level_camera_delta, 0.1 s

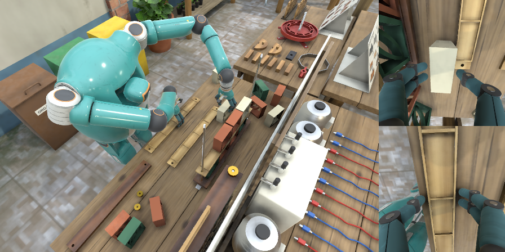R -115 1030 821, 2 100 -2, 82 -3 -57, 65, tips 0 -42 145, 12 41 146, -12 41 147. L 185 949 862, 8 100 5, -80 3 60, 56, tips 0 37 146, 12 -36 147, -12 -35 146. Base. Camera 1049, -2 80 60, 100 3 0

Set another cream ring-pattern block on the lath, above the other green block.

R500500500500500500501t500500500i500500500m500501500 L500501500500500500484t500490500i500511500m500510501 B500500500
